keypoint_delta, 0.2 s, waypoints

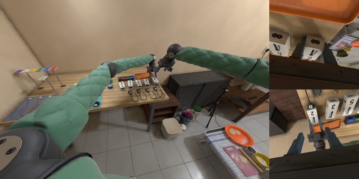R 224 355 686, -11 86 49, -97 0 -23, 58. L 199 523 809, 12 87 -48, 97 0 24, 45. Camera 545, 0 64 77, 100 0 0

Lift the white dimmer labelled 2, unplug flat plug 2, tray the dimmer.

R500500500 L500501500490500497510500502
